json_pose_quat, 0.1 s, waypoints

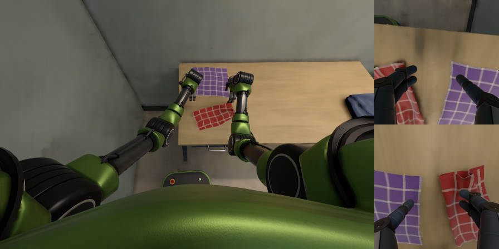R 647 -334 905, 0 0 -100, -100 -4 0, 88, tips 0 -53 145, 12 52 147, -12 52 147. L 678 -85 905, 0 1 -100, 100 -7 0, 76, tips 0 47 146, 12 -46 147, -12 -46 146. Base. Camera 97 -7 1660, 42 -3 -91, -8 -100 0
{"right": {"position": [0.647, -0.334, 0.905], "rotation": [0.001, -0.720, 0.694, 0.000], "gripper": 0.088, "thumb": [0.000, -0.053, 0.145], "index": [0.012, 0.052, 0.147], "middle": [-0.012, 0.052, 0.147]}, "left": {"position": [0.678, -0.085, 0.905], "rotation": [0.002, -0.730, -0.683, -0.003], "gripper": 0.076, "thumb": [0.000, 0.047, 0.146], "index": [0.012, -0.046, 0.147], "middle": [-0.012, -0.046, 0.146]}, "base": [0.000, 0.000, 0.000]}

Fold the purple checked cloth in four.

{"right": {"position": [0.646, -0.334, 0.906], "rotation": [0.002, -0.724, 0.690, -0.001], "gripper": 0.087}, "left": {"position": [0.677, -0.085, 0.906], "rotation": [0.001, -0.730, -0.683, -0.004]}, "base": [0.068, -0.015, 0.002]}
